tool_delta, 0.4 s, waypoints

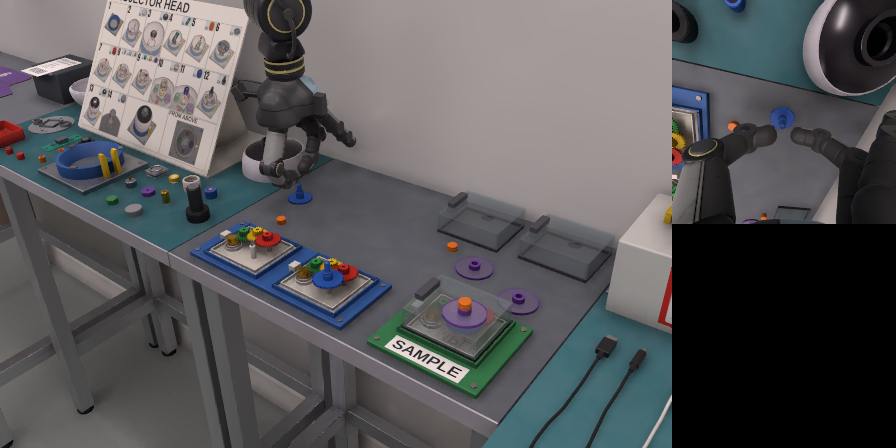R -86 505 993, 3 100 4, 49 -5 87, 16, tips 0 -21 158, 30 125 157, 0 18 160, -30 125 157. Camera 1348, -2 52 86, 100 5 0

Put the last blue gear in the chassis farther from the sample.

R500499527499501500501t500500500i500499500m500500500r500499500
